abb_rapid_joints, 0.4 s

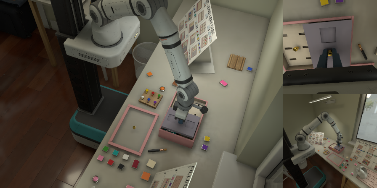R joints 27 50 98 0 33 -27, 560 -252 106, -1 0 -100, 0 -100 0, 12. Torso joints 581. Base. Camera 677 -993 1279, -24 55 -80, 92 39 0
MoveAbsJ [26.7,49.8,97.7,-0.3,32.8,-26.7], vmax, fine, tool0;
g_MoveTo 12.4;
Set_torso [581.1];
Set_base [0.0,0.0,0.0];

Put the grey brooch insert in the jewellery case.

MoveAbsJ [26.8,51.7,96.8,-0.3,31.8,-26.7], vmax, fine, tool0;
g_MoveTo 0.4;
Set_base [-0.1,0.0,0.0];
